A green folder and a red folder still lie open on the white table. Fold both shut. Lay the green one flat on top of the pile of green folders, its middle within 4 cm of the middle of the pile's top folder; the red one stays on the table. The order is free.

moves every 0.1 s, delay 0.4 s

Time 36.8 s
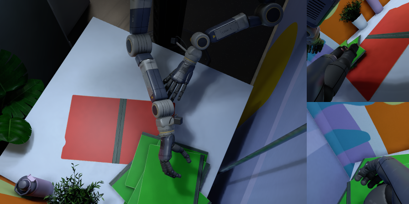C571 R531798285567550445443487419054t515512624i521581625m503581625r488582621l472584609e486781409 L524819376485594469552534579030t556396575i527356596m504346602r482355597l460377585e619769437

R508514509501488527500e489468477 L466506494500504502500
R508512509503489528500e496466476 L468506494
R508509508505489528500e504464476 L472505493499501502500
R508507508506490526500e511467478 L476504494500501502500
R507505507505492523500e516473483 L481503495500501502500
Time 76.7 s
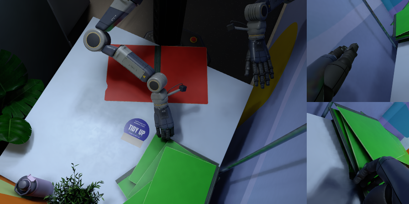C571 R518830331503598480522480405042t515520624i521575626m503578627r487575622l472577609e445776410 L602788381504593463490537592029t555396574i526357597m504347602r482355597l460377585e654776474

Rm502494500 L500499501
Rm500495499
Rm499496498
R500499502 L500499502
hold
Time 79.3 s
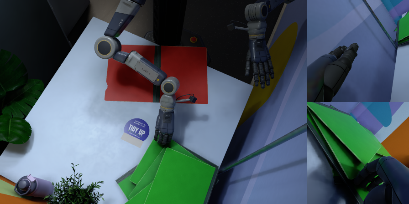C571 R515828324485596474499474403040t515520624i520574625m504575625r487575622l472577609e456779404 L602788381504593463490537592029t555396574i526357597m504347602r482355597l460377585e654776474

R509511504i503496500e508498494
R507511504i503495500 L500500500
Ri503494500m501497501
Ri502493500
hold
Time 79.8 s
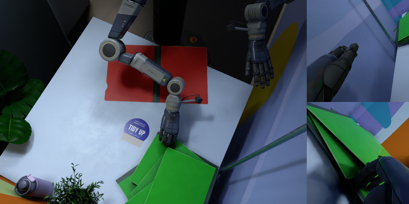C571 R520829323484595474496473404042t515520624i519578625m503576625r487575622l472577609e461779402 L602788381504593463490537592029t555396574i526357597m504347602r482355597l460377585e654776474

Ri501493499m501497500
R501511503i501493499
R501509504i500493499m501497500
R500508504m501497500
R499507504i500493499
R498505504
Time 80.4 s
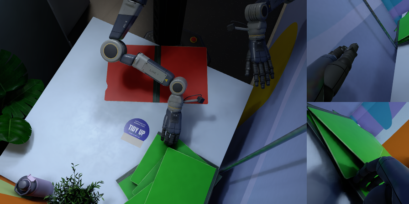C571 R522829323484595474496473404041t515520624i522576626m504575626r487575622l472577609e462779401 L602788381504593463490537592029t555396574i526357597m504347602r482355597l460377585e654776474

R498504504
R498503504i499494499m500496499
R498502504
R497501504i498494500m499496499
hold
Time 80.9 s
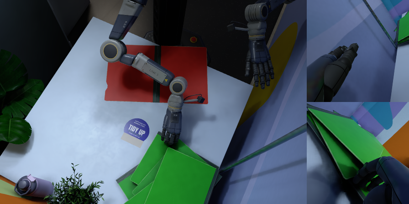C571 R522828324485595474497474404040t515520624i522574625m505575626r487575622l472577609e462779401 L602788381504593463490537592029t555396574i526357597m504347602r482355597l460377585e654776474

Ri499496500
Rm500502500
hold
Rm500503500 L499501500499501500500
R497502502i500498499 L496505497498503499500
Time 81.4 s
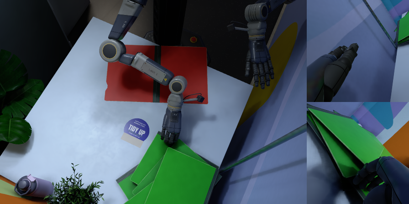C571 R522827324485596476497475403038t515520624i521573626m504572625r487575622l472577609e461779401 L602788381504593463490537592029t555396574i526357597m504347602r482355597l460377585e654776474

R496500504i500499499 L491511493496505497500
R493499508 L484521486492509495500
R492497512i499499500 L478530480488513493500e488519507
R490497517i499500500 L474535477485516492500e485522507
R490498520 L472539475484518491500e479527506
R490498520i500501500 L471541474484519491500
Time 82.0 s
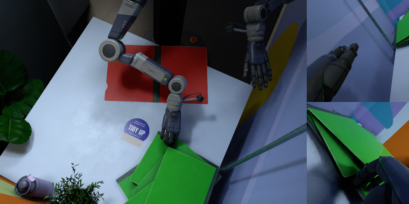C571 R521827325485596476497475403039t515520624i521572625m504574625r487575622l472577609e460779401 L600791379504592460495540591029t555396574i526357597m504347602r482355597l460377585e653778475

R491498519i501502500 L470540474484519491500
R493498515e492500507 L472538475485517492500
R495498510 L476534478487515493500
L483526485490512494500
R500500502 L490517492494507496500
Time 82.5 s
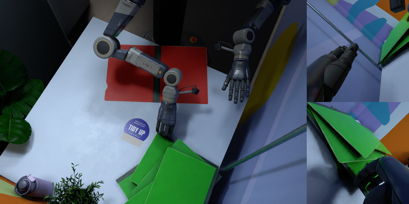C571 R516826334485596477497476403039t515520624i520572625m504575625r487575622l472577609e454780407 L586809364501577436529561574029t555396574i526357597m504347602r482355597l460377585e643791478

L496508497497503499500
hold
hold
R500499501
L500500500
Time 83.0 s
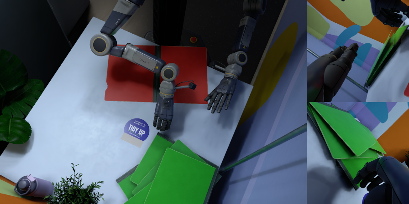C571 R514825338485596477497476403040t515520624i521574625m504575625r487575622l472577609e451781409 L575824354493563423552568551029t555396574i526357597m504347602r482355597l460377585e622805477

hold
hold
R500498501
hold
hold
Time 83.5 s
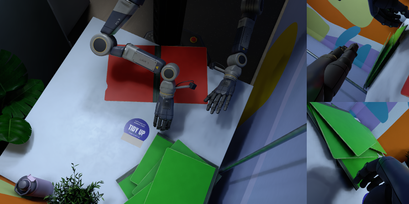C571 R514825338485596477497476403040t515520624i521574625m504575625r487575622l472577609e451781409 L574826353491562422553569549029t555396574i526357597m504347602r482355597l460377585e620806477

hold
R504500499498499500500 L504499508
R510499497496498499500 L509498516
R519498494494497498500 L515498526
R526498491493495498500 L520498536
R529498490491494498500e515502490 L524498542
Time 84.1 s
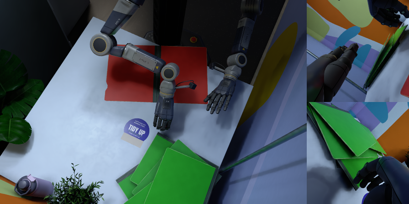C571 R514825338485596477497476403040t515520624i521574625m504575625r487575622l472577609e451780409 L574826353491562422553569549029t555396574i526357597m504347602r482355597l460377585e620806477

R531498489490494497500e516502490 L526499544e517489543
R532498486490494496500e518503491 L525499543
R532499484490494496500e519503492 L523499541
R531501482490494497500e521503492 L518500532
R530502481490494497500e522502491 L512500521
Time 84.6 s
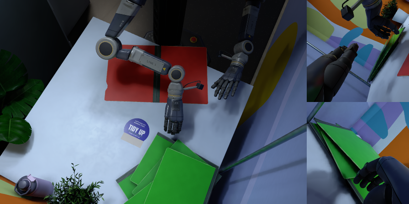C571 R527824332490592463504463407040t515520624i521574625m504575625r487575622l472577609e456782406 L584825371491562422553570549029t555396574i526357597m504347602r482355597l460377585e625805494

R530503479490494496500e522501491 L506500511
R529502478490494496500e524500492
R529502478491494496500e526500492
R528503478491494496500e528499492
R524503478492496496500e528498493
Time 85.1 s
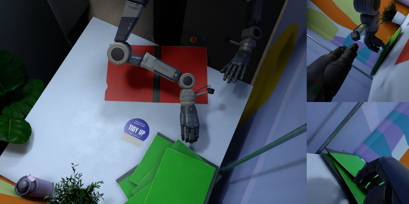C571 R543825323500585448511448415040t515520624i521574625m504575625r487575622l472577609e467783401 L594824387491562422553569549029t555396574i526357597m504347602r482355597l460377585e629798513

R520503479494497497500e528496493
R514504480496497498500e525495494
R507504481497499498500e521495496
R503504483
R502503486
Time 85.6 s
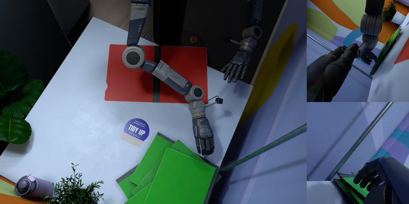C571 R561827308512574434515433427040t515520624i521574625m504575625r487575622l472577609e482783397 L594825388491562422553569549029t555396574i526357597m504347602r482355597l460377585e629798514

R501502490500500500500
R501501493
hold
R499499500
hold
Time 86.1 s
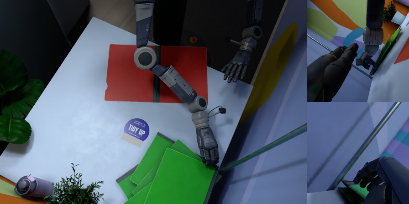C571 R565829298515572432515431430040t515520624i521574625m504575625r487575622l472577609e493780394 L594825388491562422553569549029t555396574i526357597m504347602r482355597l460377585e629798514

hold
R498499500
R497498498
R495498496
R494498495
R492498497
R490498500
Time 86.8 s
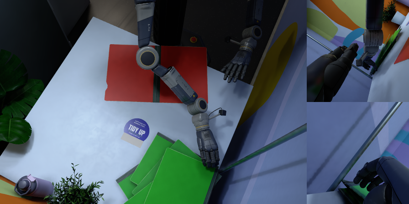C571 R565830297515572432516431430040t515520624i521574625m504575625r487575622l472577609e496780394 L594825388491562422553569549029t555396574i526357597m504347602r482355597l460377585e629798514

R488499501500501500500t499500500
R488499501 L499499501
R489499501
R489499501500501500500
R489499502
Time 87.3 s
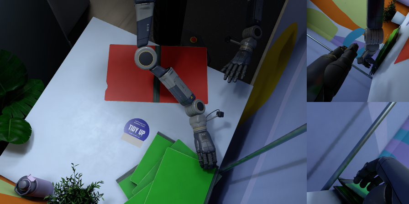C571 R562829295515572432516431430040t516519624i521574625m504575625r487575622l472577609e493779394 L594825388491562422553569549029t555396574i526357597m504347602r482355597l460377585e629798514

R488499501t499501500
R488499501499501500500
R488498501t498501500
R490498501500501500500
R492499500t497503500i500500501
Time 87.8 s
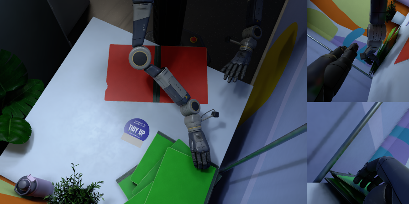C571 R555829295513572432514431429041t516518624i521574625m504575625r487575622l472577609e488780394 L594824388491562422553569549029t555396574i526357597m504347602r482355597l460377585e629798514

R495498502e497497498
R496497505
R497497508500501500500t497504500
R498497511
R499496511500501500500
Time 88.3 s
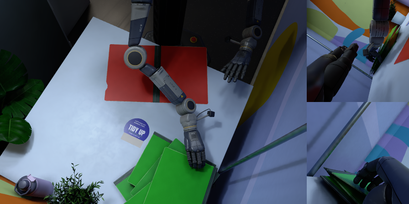C571 R550829296512572432513430429042t516517625i521574625m504575625r487575622l472577609e484781395 L594824388491562422553569549029t555396574i526357597m504347602r482355597l460377585e629798514

R500497508t500503499
R500498504
Rt501503499
Rt501502499
Rt502502500
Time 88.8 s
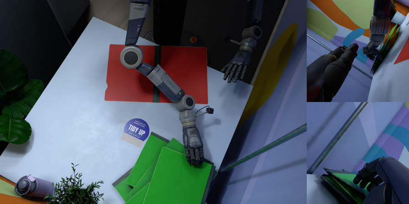C571 R549828300511572431512430429040t513519625i521574626m504575625r487575622l472577609e480782397 L594824388491562422553569549029t555396574i526357597m504347602r482355597l460377585e629798514

R500499502
R500499504
R500499506
R499500509
R498501512t500499500
R496500517499499500500t500498500
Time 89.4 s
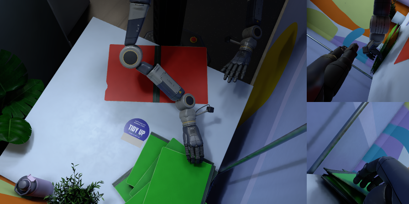C571 R549828301511572431512430429039t515520624i521574626m504575625r487575622l472577609e479782397 L594824388491562422553569549029t555396574i526357597m504347602r482355597l460377585e629798514

R492499522
R486497525498498499500e475506513
R481497527497497499500e470505516
R476497525497496499500e468504520
R472497522497496499500e468502521
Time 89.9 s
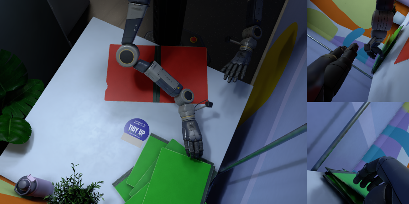C571 R548828307512571431513430430039t515520624i521574626m504575625r487575622l472577609e476785400 L594824388491562422553569549029t555396574i526357597m504347602r482355597l460377585e629798514

R470498519497496499500
R470498516497497499500
R472498510497497499500
R475498504498497500500
R479499498 L500500501
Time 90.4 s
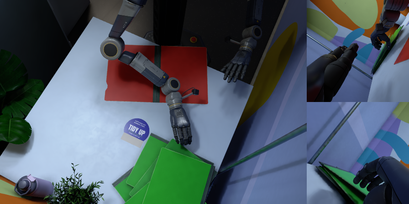C571 R536827321517567428516426435040t515519624i521574626m504575625r487575622l472577609e459787410 L594824388491562422553569549029t555396574i526357597m504347602r482355597l460377585e629798514

R484500494500499500500
R489500494e495493497
R492499496
R496499498
hold
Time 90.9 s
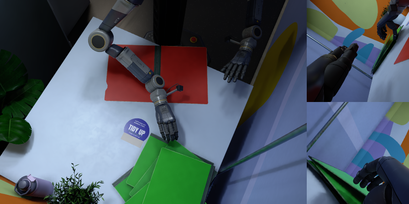C571 R522826323521564426518424438040t515519624i521574626m504575625r487575622l472577609e447785418 L594824388491562422553569549029t555396574i526357597m504347602r482355597l460377585e629798514

hold
hold
R501499499
R501499497
R503500495
R504500494
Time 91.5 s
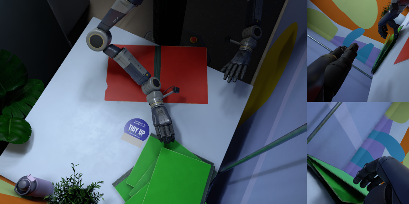C571 R519826321521564427518424438040t515519624i521574626m504575625r487575622l472577609e445783418 L594825388491562422553569549029t555396574i526357597m504347602r482355597l460377585e629798514

R506500495
R508499497
R510499500500501500500
R510499501500502500500
R510500501
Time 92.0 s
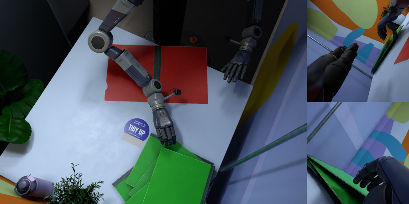C571 R521826319521565427518424438040t515519624i521574626m504575625r487575622l472577609e447783416 L594825388491562422553569549029t555396574i526357597m504347602r482355597l460377585e629798514

R510500501500501500500
R510499501499502500500
R510499501499502500500
R511500501500502500500
R510500501
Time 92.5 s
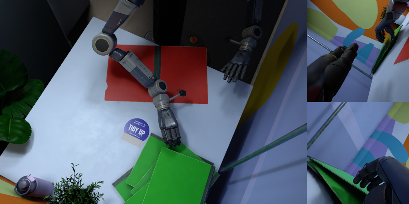C571 R526827318520565426517424438040t515519624i521574626m504575625r487575622l472577609e451785414 L594825388491562422553569549029t555396574i526357597m504347602r482355597l460377585e629798514

R510500501500501500500
R510500500500502500500e509500493
R508499500t501501500e508500494
R505499500
R500499501499499499500
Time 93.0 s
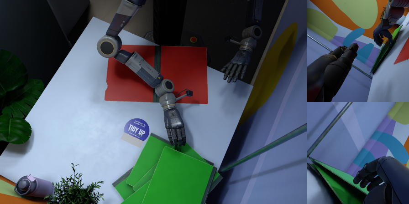C571 R532827318517565426515424437041t515519624i521574626m504575625r487575622l472577609e456788412 L594825388491562422553569549029t555396574i526357597m504347602r482355597l460377585e629798514

R495500502498498499500
R490500502497497499500
R486501502496496499500
R487502501496496499500
R489502499497497499500
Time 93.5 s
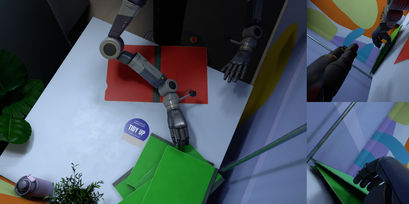C571 R534827318517564425514423438040t515519624i521574626m504575625r487575622l472577609e458788411 L594825388491562422553569549029t555396574i526357597m504347602r482355597l460377585e629798514

R492502498499497500500
R494502499
R497500499
hold
hold
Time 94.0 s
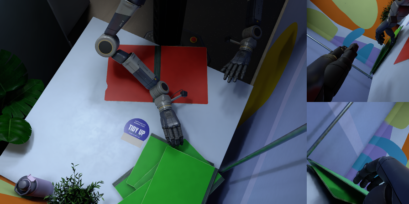C571 R529827318523559423517419443040t515519624i521574626m504575625r487575622l472577609e454786413 L594825388491562422553569549029t555396574i526357597m504347602r482355597l460377585e629798514

R500499501499500500500
hold
hold
R497498504
R494497507501500500500
